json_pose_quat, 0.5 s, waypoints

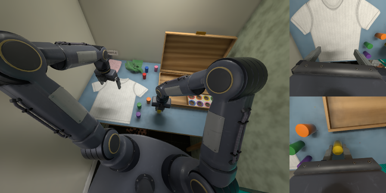R 381 22 40, 1 0 -100, 15 -99 1, 31. L 389 353 174, 0 0 -100, 0 -100 0, 110. Base. Head 17 57. Camera 39 22 706, 52 16 -84, 29 -96 0
{"right": {"position": [0.381, 0.022, 0.040], "rotation": [0.003, 0.997, 0.077, 0.003], "gripper": 0.031}, "left": {"position": [0.389, 0.353, 0.174], "rotation": [0.001, 1.000, 0.000, -0.001], "gripper": 0.110}, "base": [0.000, 0.000, 0.000], "head": [0.298, 0.995]}

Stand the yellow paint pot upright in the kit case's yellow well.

{"right": {"position": [0.385, 0.013, 0.092], "gripper": 0.027}, "left": {"rotation": [0.000, 1.000, 0.000, -0.001]}}
